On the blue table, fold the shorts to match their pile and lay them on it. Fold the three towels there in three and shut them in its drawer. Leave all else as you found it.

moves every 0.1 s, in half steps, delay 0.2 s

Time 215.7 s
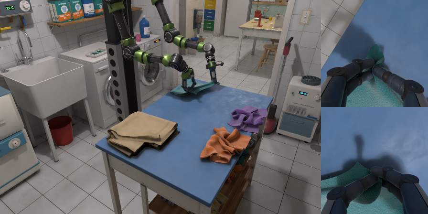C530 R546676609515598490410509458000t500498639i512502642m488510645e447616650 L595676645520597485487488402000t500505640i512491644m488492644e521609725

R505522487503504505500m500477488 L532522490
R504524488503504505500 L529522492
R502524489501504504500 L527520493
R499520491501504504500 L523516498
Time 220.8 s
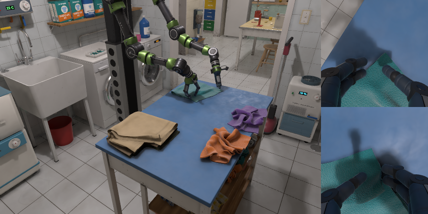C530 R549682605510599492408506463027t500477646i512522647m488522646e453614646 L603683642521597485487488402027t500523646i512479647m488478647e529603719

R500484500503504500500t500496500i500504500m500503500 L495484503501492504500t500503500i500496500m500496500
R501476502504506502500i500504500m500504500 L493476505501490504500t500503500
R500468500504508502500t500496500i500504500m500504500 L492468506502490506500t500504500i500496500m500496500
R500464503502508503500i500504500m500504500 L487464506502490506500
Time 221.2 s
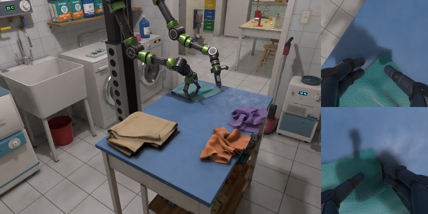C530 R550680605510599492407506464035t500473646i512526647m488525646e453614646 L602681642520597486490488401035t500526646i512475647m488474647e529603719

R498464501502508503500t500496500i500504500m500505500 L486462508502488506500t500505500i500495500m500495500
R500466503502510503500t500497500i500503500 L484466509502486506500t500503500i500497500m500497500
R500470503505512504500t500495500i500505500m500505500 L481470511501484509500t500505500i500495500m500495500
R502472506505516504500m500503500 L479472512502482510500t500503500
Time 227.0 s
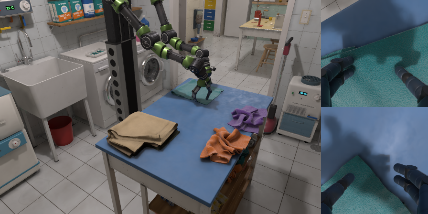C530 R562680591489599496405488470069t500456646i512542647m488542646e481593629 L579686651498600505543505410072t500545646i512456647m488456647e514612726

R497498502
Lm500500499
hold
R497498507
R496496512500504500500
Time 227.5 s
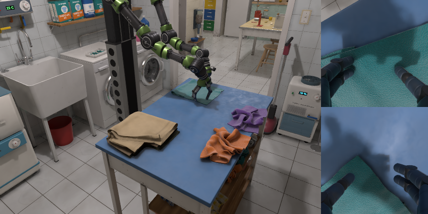C530 R562680591489599496405488470069t500456646i512542647m488542646e481593629 L579686651498600505543505410072t500545646i512456647m488456646e514612726

R493494522500508497500i500501500m500501500
R488492532500514497500
R485494542500518497500 Li500501500m500501501
R484494550499520496500
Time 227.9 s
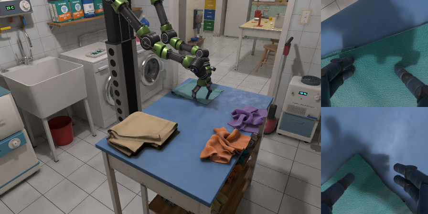C530 R562680592489599497405488472069t500456646i512542647m488542646e480594630 L579686651498600505543505410072t500545646i512456647m488456646e514612726

R483496553501522494500i500501500m500501500 Li500501499
R481496553501524494500 Lt500500499
R481498553501524494500
R479498551500522497500 L500502503i500501500
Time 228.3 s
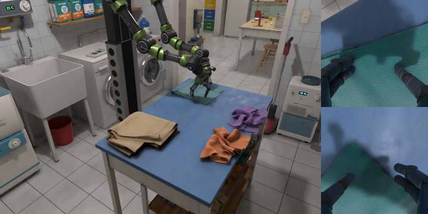C530 R560679599491600498402491482070t500456646i512543647m488543646e473602637 L579686651498600505543505410071t500545646i512456647m488456647e514612726

R478504552500522497500 Lt500499500
R475508554500520497500
R472516554500518497500
R474522547500516497500 Li500501501
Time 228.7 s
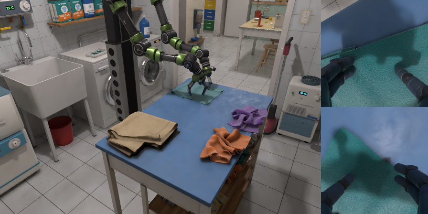C530 R557679607493600499400493495070t500456646i512543647m488543646e465608643 L579686651498600505543506410071t500545645i512457646m488456647e514612726

R481526535499514498500 Lt500499501
R489530520499510498500 L497504502
R494530509 L497506502
R497528502 L498510504
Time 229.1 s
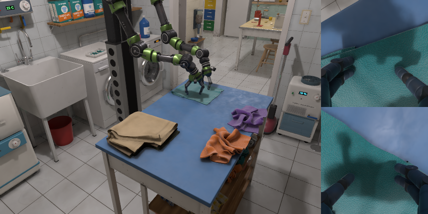C530 R553682615495600500400495505070t500456646i512543647m488543646e459612648 L579686651498600505543505410071t500545645i512457647m488457647e514612726

R498522501 Lm500500499
L498510504
Rt500499500
hold
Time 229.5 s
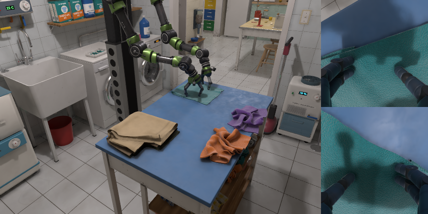C530 R552686616495600500400495507070t500456646i512543647m488543646e458612649 L579686651498600504543505410071t500545646i512457647m488456647e514612726

Rt500498500
Lm500501501
Rt500499500
R496508501t500506500i500496500m500495500 L496508505t500492499i500506499m500507500
R493508500t500513499i500490500m500490500 L496508508t500483498i500513499m500513499
R491508501t500524496i500482498m500482498 L494508509t500472494i500522497m500522497
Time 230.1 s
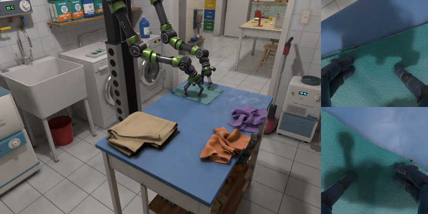C530 R552686616496600500400496507070t500457645i512543647m488544646e459612649 L579686651498600504543505410071t500544646i512456647m488456647e514612725

R488506501t500533490i500474494m500473495 L494508509t500468491i500526495m500527495
R488506501t500526492i500478495m500476496 L494506509t500479494i500520496
R490504500t500513496i500487497 L496504508t500491498i500512498m500512498
R491502501t500498502i500499501m500498501 L496502508t500504503i500500502m500501501
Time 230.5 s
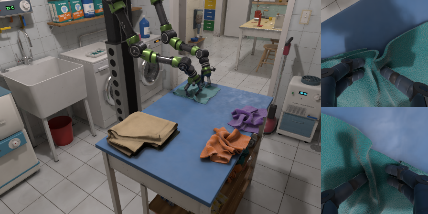C530 R551687616495600500400495507021t500485639i512522643m488524643e458613649 L578687652498600505543506410017t500514639i512479643m488479643e513612726

R491500501t500487506i500508503m500507503 L496502508t500512505i500493503m500494503
R490500502t500479507i500515504m500514504 L496502508t500519506i500485504m500486504
R490502502t500484506i500511504m500511504 L495504511t500515505i500488504m500489504
R490504502t500486504i500509503m500511503 L495506511t500513504i500488503m500489503
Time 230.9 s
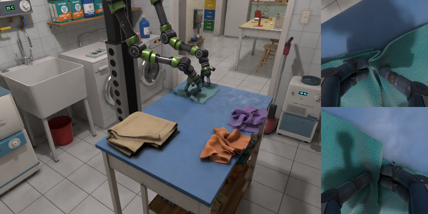C530 R551687616495600500400495507018t500483641i512519644m488518644e457613649 L578687653498600505543505410018t500517642i512482643m488481644e513612727

R490506502t500495502i500503501m500503501 L495508511t500507503i500494503m500495502
R490508502i500499500m500501501 L494508509t500506502i500496502
R491508501t500503500i500496499m500497500 L494510509t500498500i500502500m500502500
R490508502t500513496i500489497m500490498 L494510509t500487496i500510497m500510497
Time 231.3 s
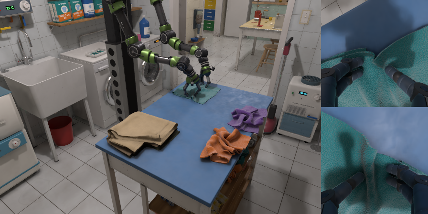C530 R549686616496600500400496507038t500473645i512528647m488527646e456614650 L577686654498600505543505410038t500528646i512473647m488473647e512613728

R487508502t500524491i500482494m500483494 L494510512t500478492i500517495m500517495
R487508502t500530485i500476491m500476491 L494508512t500471486i500524491m500524491
R490504502t500523489i500480493m500480493 Lt500476488i500521492m500521492
R491502501t500515494i500486496 L496502508t500484493i500515495m500515495
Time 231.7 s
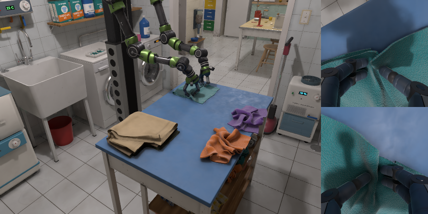C530 R548687617495600500400495507008t500489640i512515643m488515643e455614650 L577687655498600505543506410011t500512640i512484643m488484643e511613729

R491500501t500516493i500486496m500486496 L495502511t500487495m500511497
R488502501t500517492i500485495m500485495 Lt500486494m500512497
R488502501t500519491i500484494m500484494 L494504512t500483492i500516494m500513495
R488502501t500521489i500483493m500484493 L494504512t500481491i500517493m500514494
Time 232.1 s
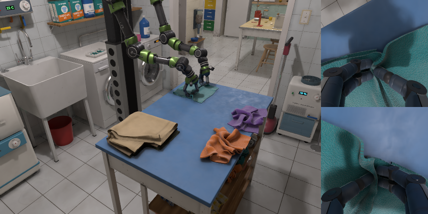C530 R547687617495600500400495507003t500491640i512511643m488510643e453614651 L576686656498600505543505410000t500507639i512489643m488492642e510614730

R488502501i500482492m500483492 L495506513t500481490i500517493m500514493
R487504499t500522488 L495506513t500480489i500518492m500515493
R487504499 L496506512i500519492m500516493
L496506512t500479489
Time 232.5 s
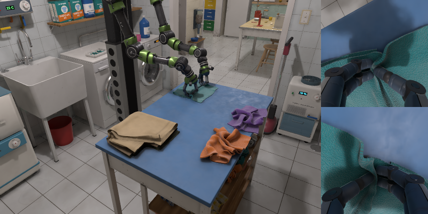C530 R546687617495600500400495507002t500491641i512511644m488509643e453615651 L576686656498600504543505410000t500507640i512489644m488493643e510614730

Li500519491m500516492
R492504499 Lt500478488i500519491
Lm500516492
hold
hold
